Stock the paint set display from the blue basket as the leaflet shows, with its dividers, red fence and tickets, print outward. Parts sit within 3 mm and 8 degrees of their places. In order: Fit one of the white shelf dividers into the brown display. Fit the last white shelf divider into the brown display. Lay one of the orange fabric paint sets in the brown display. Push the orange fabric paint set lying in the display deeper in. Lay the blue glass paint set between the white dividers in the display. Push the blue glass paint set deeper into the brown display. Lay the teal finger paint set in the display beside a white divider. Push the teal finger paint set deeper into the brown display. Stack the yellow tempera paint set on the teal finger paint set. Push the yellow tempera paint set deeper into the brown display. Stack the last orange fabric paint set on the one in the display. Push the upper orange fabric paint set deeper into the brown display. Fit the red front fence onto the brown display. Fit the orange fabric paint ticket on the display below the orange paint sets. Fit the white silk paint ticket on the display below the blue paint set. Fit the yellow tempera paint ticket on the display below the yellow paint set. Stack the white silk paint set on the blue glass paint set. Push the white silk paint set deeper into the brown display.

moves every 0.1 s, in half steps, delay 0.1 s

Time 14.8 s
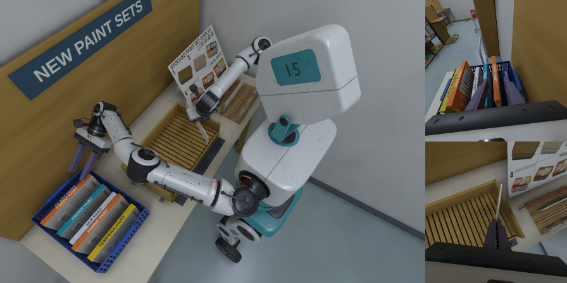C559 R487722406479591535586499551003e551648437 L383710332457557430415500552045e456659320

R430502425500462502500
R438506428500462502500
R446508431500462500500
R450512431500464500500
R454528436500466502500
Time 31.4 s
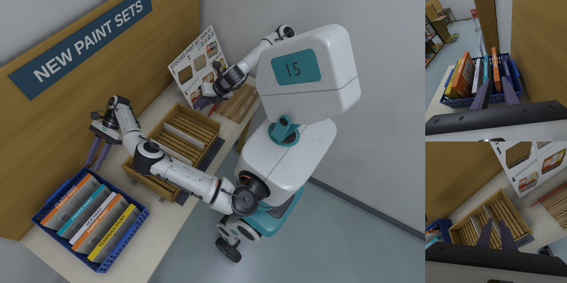C559 R495701412451586516586544525022e580643456 L392715344457557430415500552033e458662328

R531464515483530511500 L500508500
R531464515481530510500 L500508500
R529466515481530510500 L500506500
R527468514483530509500 L500506500
R525472514487526507500
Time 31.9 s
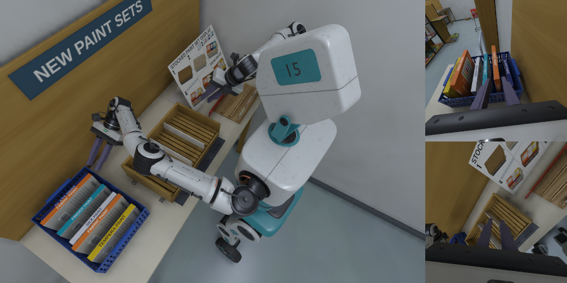C559 R503691416447583516583555491022e591642459 L392717344457557430415500552033e458663328

R519476512489522507500 L500504500
R513484507491514505500e522492500 L500504500
R508490505496508504500
R504494502498504502500
hold
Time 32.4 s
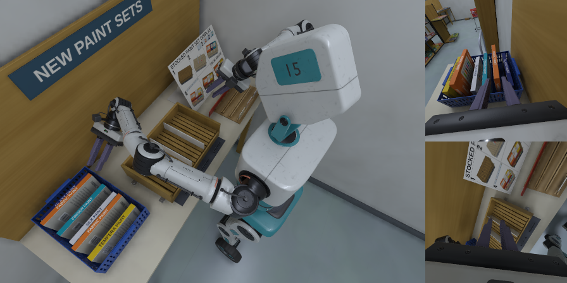C559 R507686419445582518578558475022e596641459 L392718344457557430415500552033e458663328

R500500500
hold
hold
L493516489
L484530476
L479536466
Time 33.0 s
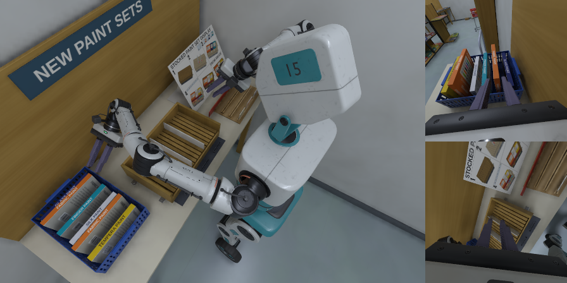C559 R507686419445582518578557475022e596641459 L390721342457557430415500552033e457665327

L477536464
L477534464e494508475
L477530466
L482520474
L489514483
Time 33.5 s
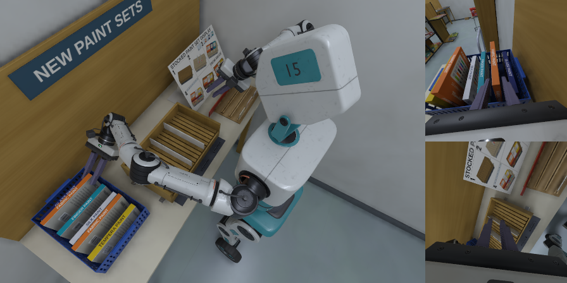C559 R507686419445582518578557475022e596641459 L385730332458557430415500552033e455668322

L495506491
hold
hold
L500500500500500500482
hold
hold
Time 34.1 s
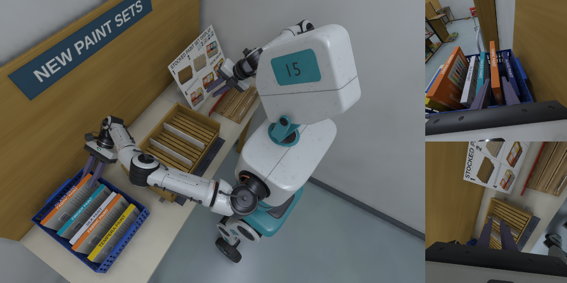C559 R507686419445582518578557475022e596641459 L384731331457557430415500552029e455669321

hold
hold
hold
L502476500
L502450500
L500418500500500502500
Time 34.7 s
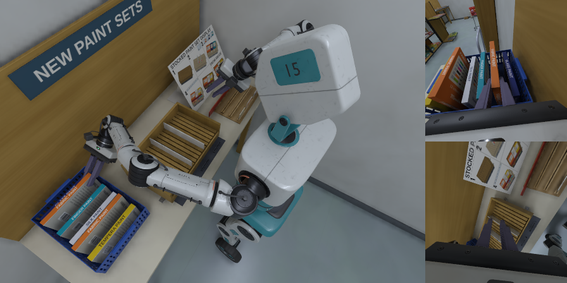C559 R507686419446582518578557475022e596641459 L384726331458559431415500552020e455666319

L500400502
L500394502e512446495
L502396502500502504500
L507398509505506507500
L513404517513510507500
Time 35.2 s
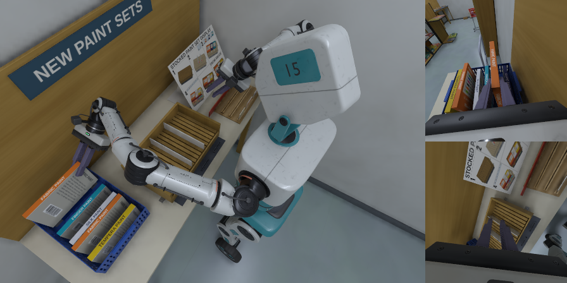C559 R507686419445582518578557475022e596641459 L385699333455560434416497554020e457652315

L516414524519514510500
L520426526523518512500e511450441
L520434528525518512500e513458441
L520440528523516510500e513470449
L518448526519514510500e510482459
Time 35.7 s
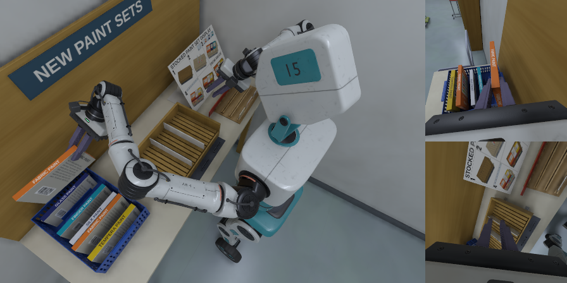C559 R507686418445582518578557475022e596641459 L389680340440568457427476564020e460640300

L514456521515512509500e509484467
L509470515511508507500
L505480509508504505500
L504490504
hold
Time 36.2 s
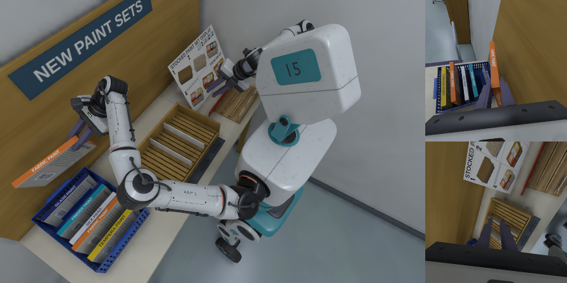C559 R507686419445582518578557475022e596641459 L392673343435569469433466566020e461638294

hold
L500498498498500504500
hold
hold
hold
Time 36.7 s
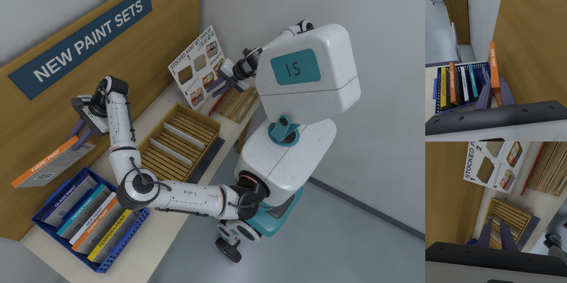C559 R507686419445582518578557475022e596641460 L392673343435569468433466566020e461638294

hold
L502496500
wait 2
L500496500 B499500499
B492500492
B480500479
R506498499 L506494501 B465501465
L508490501 B453502453
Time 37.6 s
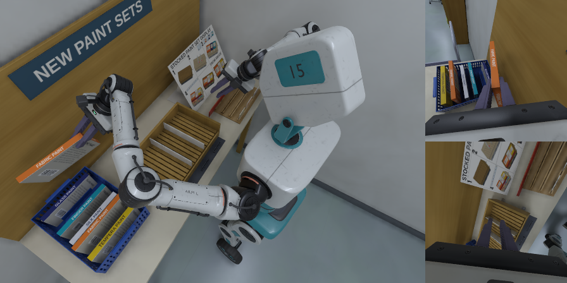C559 R517686418447582521576557470022e610641453 L398673349433569472436467570020e465638296

L506492501 B445503444
B442503440
R502500500 B442503440
B446503444
R500500500 B454503452
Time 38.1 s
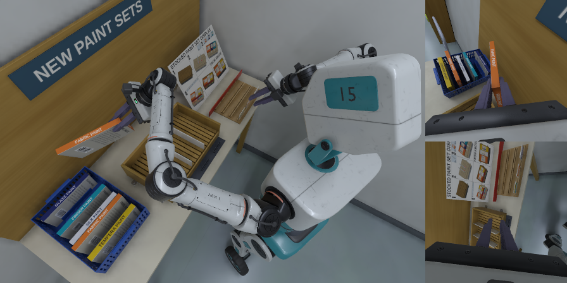C559 R559686406452582532568558454022e656641421 L427672365428569488453466582020e480637300

B465502463
B478501477
R496502502 L496500502 B490500492
R496502502 L496500500 B490500506
B477499517
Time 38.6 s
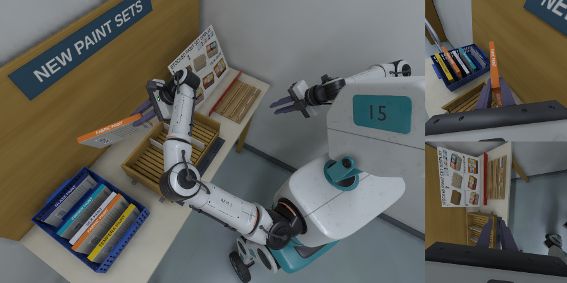C559 R571686399455582535564557449022e669641406 L437673367428569493459466585020e486637297

B460499526
R505494490 L507490487 B449498532
B447498533
R500500500 B452499530
B463500523
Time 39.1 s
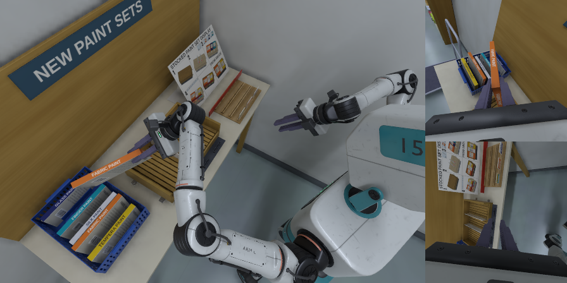C559 R574686372451582530570557457022e670641391 L444672325429569485450466580020e500638262

L499498506500500502500 B479500513
R500502504
hold
hold
hold
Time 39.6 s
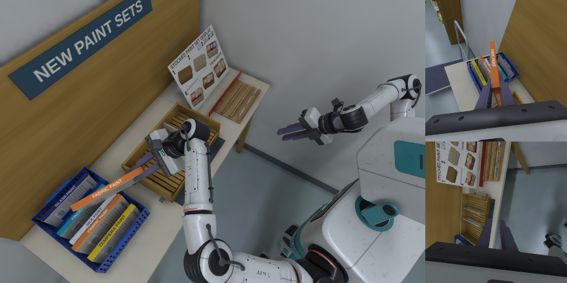C559 R574686368451582529571557459022e671641388 L446673319429569483448466578020e503638256

hold
hold
hold
hold
hold
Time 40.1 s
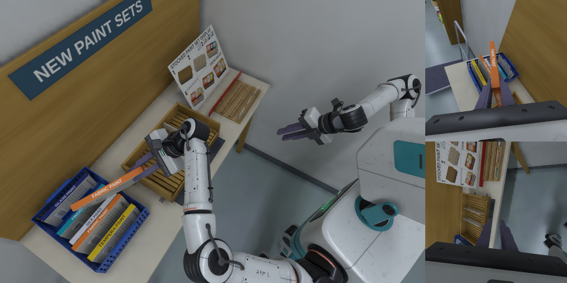C559 R575686367451582529571557459022e671641388 L446672318429569483448466578020e503638255

R490500505 L515510507508504503500
R475500512 L529524517516510505500
R460498517 L538534523522516506500
R452498520 L546540526526518506500
R444498521 L550546529528518506500
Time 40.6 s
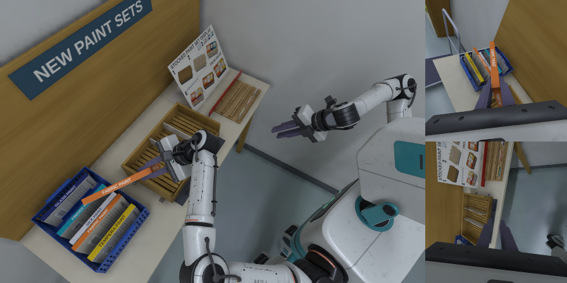C559 R567686370451582529571557458022e665641389 L454680323426567503458451577020e500642246

R440498525 L548546528528518504500
R437498527 L544546526530518505500
R439498527 L540544522530518505500
R440498525 L537544517528518504500e494534451
R440498525 L531544515528518506500
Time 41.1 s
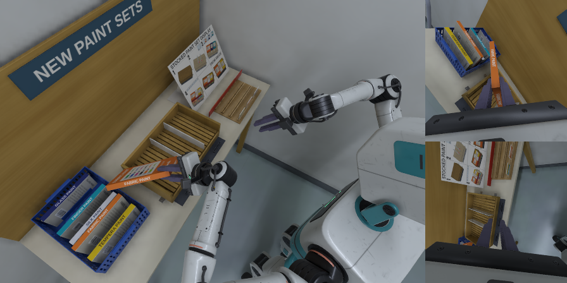C559 R550686377451582529571557458022e651642387 L466693329427559534474430566020e497652233

R438498525 L527542514528518506500
R437498527 L523544512528518504500
R439496527e455498484 L517542508528518504500
R444496523 L514542503528518506500
R450496520 L512540503528516506500
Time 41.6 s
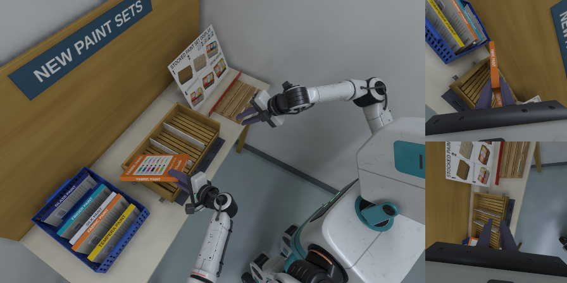C559 R533685384451582529571557459022e638642383 L472706332433543561488413548020e498666219

R456500518 L508540501526516506500
R464498517 L506538501526516506500
R473498512 L506538497528516506500
R481498506 L506538497528516506500
R488500505 L506538497528518506500
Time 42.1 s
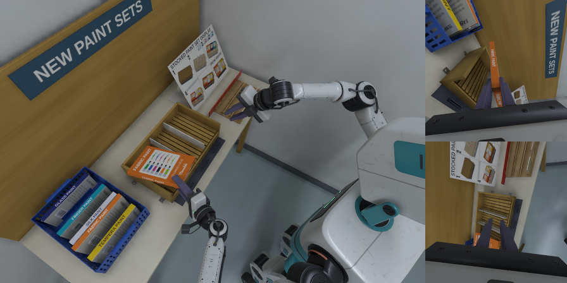C559 R524685388451582529571557459022e630644380 L474718332443522579498403525020e502676209

L506538499528518506500
L508538497526516504500
L510532499524514504500e495522516
L508526499522512504500e492524519
L506518499516508503500e492516517
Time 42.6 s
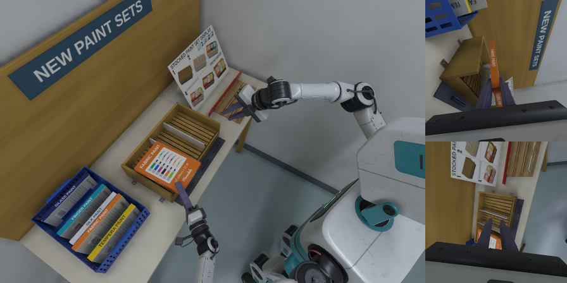C559 R523685388450582529571557459022e630644380 L475729331456501590503400503020e501681212

L504508500510506503500e492506517
Le497504508
hold
hold
L502496500504500502500
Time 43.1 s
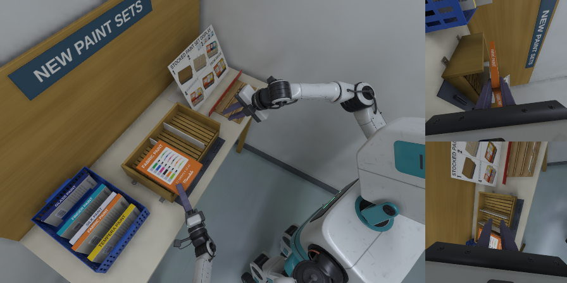C559 R523685388450582529571557459022e630644380 L476730331458498591504400500020e500682213

hold
hold
hold
L500502498504500502500
L502510498506500503500
L502520498
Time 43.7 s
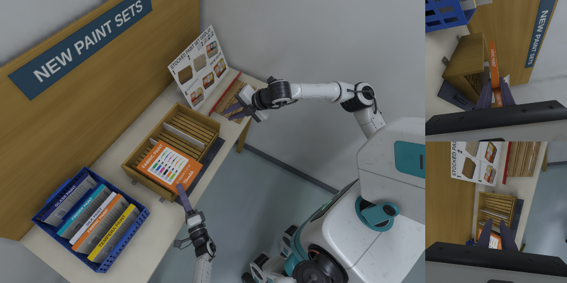C559 R523685388450582529571557459022e630644380 L476731331458496591505400498020e500683215

L502528500
L500532500
L500532500502500500500
L500538500500500496500
L500542500497500492500
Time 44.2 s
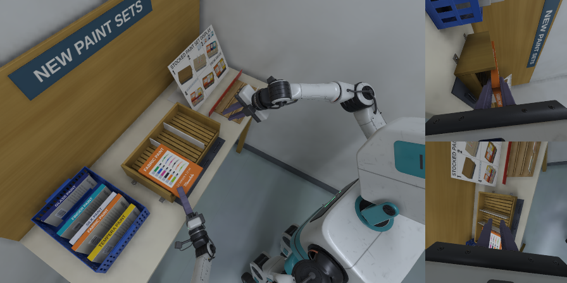C559 R523685388450582529571557459022e630644380 L476741331458497591503400499020e498687220

L500534500497500492500
L500522500498500496500
L502510500502500498500
hold
hold
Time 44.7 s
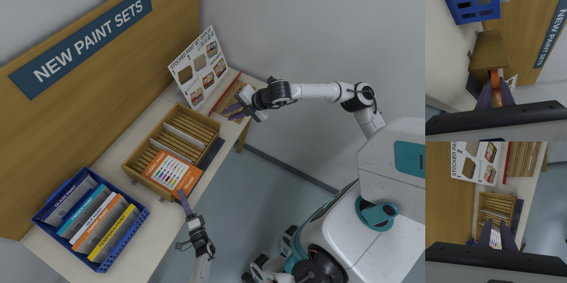C559 R523685388450582529571557459022e630644380 L476747331458502591498400502020e498688221

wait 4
L498496502504500500500
hold
L500496500504500502500
hold
hold
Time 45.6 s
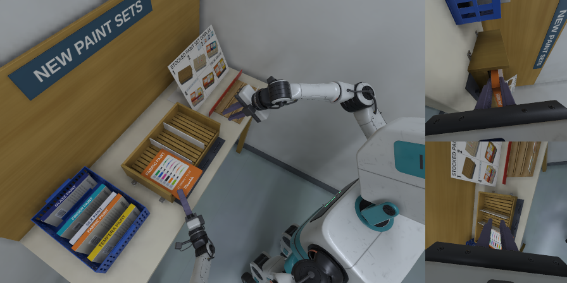C559 R523685388450582529571557459022e630644380 L476747331458502591498400501020e498688222

L500500500500500500530
hold
L500496500
hold
hold
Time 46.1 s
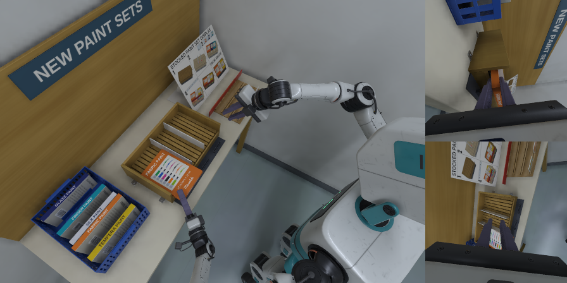C559 R523685388450582529571557459022e630644380 L476747331458503591497400502026e498688221

hold
L504504498
L519502488
L538502477
R500498500 L559502467
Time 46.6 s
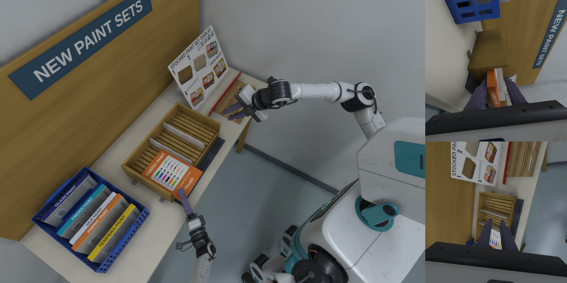C559 R523685388450582529571557459022e630644380 L479747329458502591498400501050e499688220

L571500470500500498500
L560488507497500494500
L540474550493500489500
L526472565493502489500
L519478554495502490500
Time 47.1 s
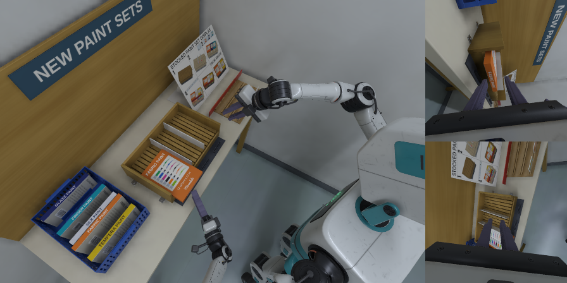C559 R523685388450582529571557459022e630644380 L493743332458507591492400504050e498688220

L509486535497500494500
L498492522498500496500
L482498517
L468500517
L464500519
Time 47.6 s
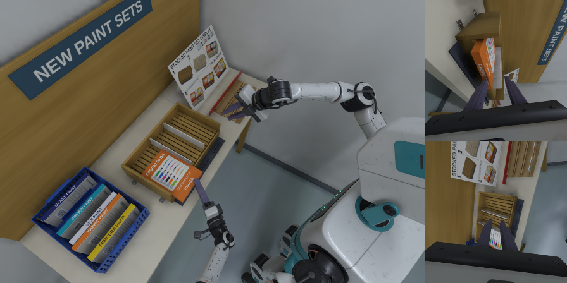C559 R523685388450582529571557459022e630644380 L493741340459511591487401507050e497688224

L460500519
L460500521
L460500521e495494516
L469500515
L477500512
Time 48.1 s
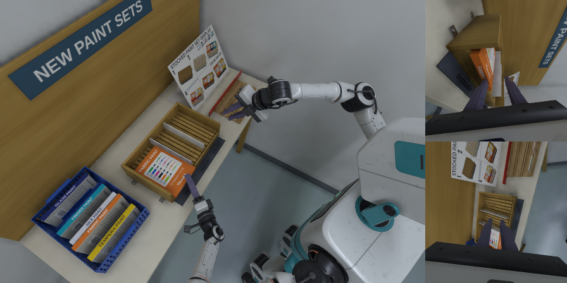C559 R523685388450582529571557459022e630644380 L483741345459511591488401507050e496687226

L487500507
hold
hold
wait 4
L500504500
hold
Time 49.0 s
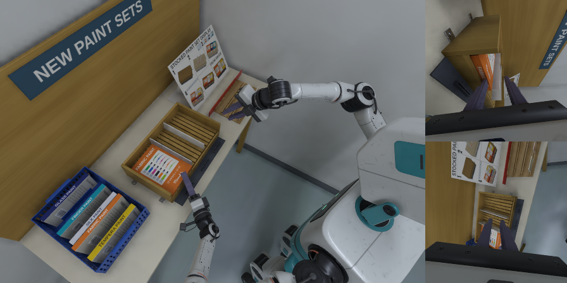C559 R523685388450582529571557459022e630644380 L480741346459511591488401507050e496687227

hold
hold
L513486485
L525474468498498500483
L522468456490494499500
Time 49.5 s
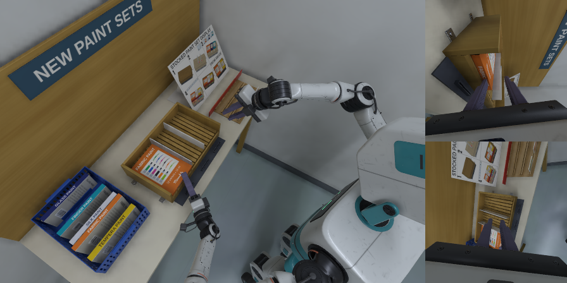C559 R523685389450582529571557459022e630644380 L482739344459512590487401507050e497686223

L508468455482488498500
L489476463476484496500
L474488472472482496500
L468494475470480495500
L468494475470480495500
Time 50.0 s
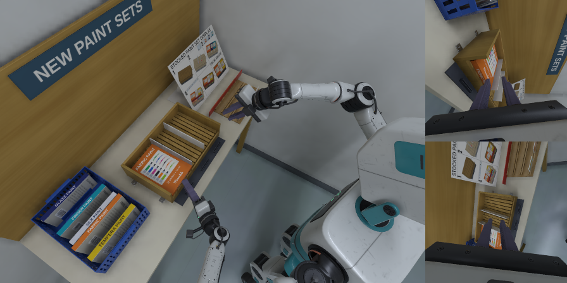C559 R523685388450582529571557459022e630644380 L481733334448530580483405525033e500679214

L468492473470480493500
L466492471468480493500
L465492469468480495500
Re498500500 L463490467470480495500e492476519
L461486464470480493500
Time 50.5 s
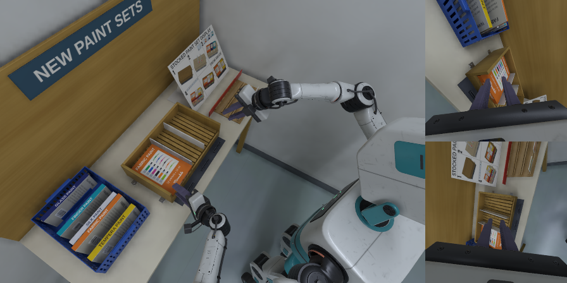C559 R523685389450582529571557459022e630644380 L471731326437553557471416546033e498674217

L459484460470480493500
L458484458470480495500
L458482458472482496500
L461482460474484496500
L467484467480486496500
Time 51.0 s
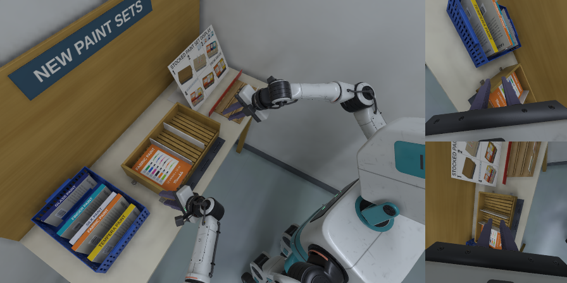C559 R523685389450582529571557459022e630644380 L460726315433568529458432561033e497669222

L476488476486490499500
L485492485492494499500
L495496493496496500500
hold
hold
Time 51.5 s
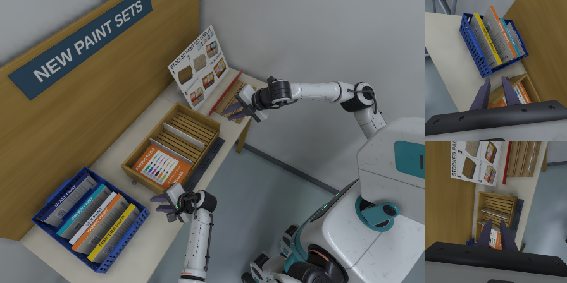C559 R523685388450582529571557459022e630644380 L456723310432571518453439564033e496668224

hold
B503500500
B511500500
B522500500
B533500501
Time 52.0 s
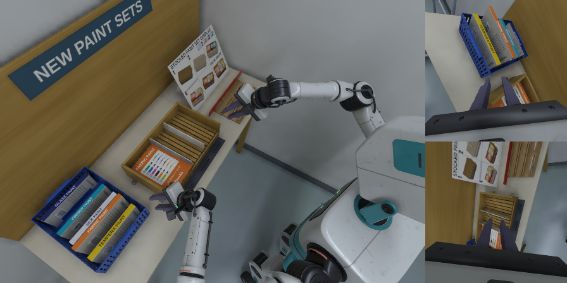C559 R521684392450582529571558459022e627644384 L453723314432571518453439563033e494668227

B543500501
B551500501
B558500501
B563500501
B565500501
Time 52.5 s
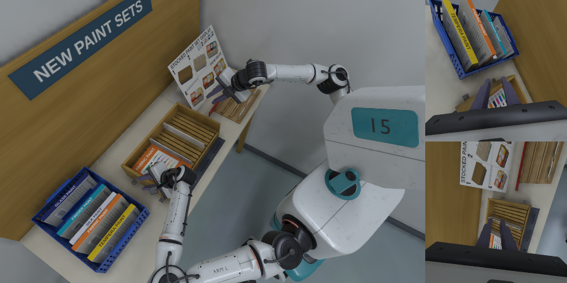C559 R502685414450582529571558459022e609644406 L435723336432571518452439563033e476668250

B565500501
B563500501
B559500501
B554500501
B547500501
